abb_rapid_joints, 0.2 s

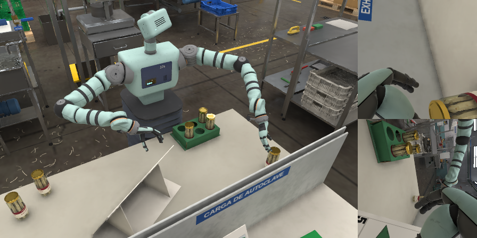R joints 39 77 -35 118 117 -49 -59, 459 -203 232, 55 17 -82, -15 98 10, 65, tips 13 0 105, 18 78 106, 4 78 105. L joints 78 61 -87 73 72 -27 -4, 681 323 173, 47 39 -80, -65 76 -2, 77, tips 12 5 104, 18 -84 106, 3 -84 105. Torso joints 290. Base. Camera 1311 -552 1088, -69 39 -61, 49 87 0
T_ROB_R: MoveAbsJ [39.3,77.1,-34.8,118.2,117.1,-49.4,-59.4], vmax, fine, tool0;
T_ROB_R: g_MoveTo 64.5;
T_ROB_R: Set_thumb [13.1,0.5,104.5];
T_ROB_R: Set_index [17.9,77.6,105.7];
T_ROB_R: Set_middle [3.6,77.6,105.1];
T_ROB_L: MoveAbsJ [78.2,61.5,-87.3,73.1,71.6,-26.9,-4.0], vmax, fine, tool0;
T_ROB_L: g_MoveTo 76.8;
T_ROB_L: Set_thumb [12.4,5.5,104.5];
T_ROB_L: Set_index [17.8,-83.9,105.7];
T_ROB_L: Set_middle [3.1,-84.0,105.3];
Set_torso [290.4];
Set_base [0.0,0.0,0.0];

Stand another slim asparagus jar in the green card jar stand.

T_ROB_R: MoveAbsJ [39.3,77.1,-34.9,118.2,117.1,-49.4,-59.3], vmax, fine, tool0;
T_ROB_R: Set_thumb [12.8,-0.3,104.5];
T_ROB_R: Set_middle [4.3,77.8,105.1];
T_ROB_L: g_MoveTo 76.5;
T_ROB_L: Set_thumb [12.5,5.1,104.5];
T_ROB_L: Set_middle [3.1,-84.1,105.3];
Set_base [0.0,-0.1,0.0];
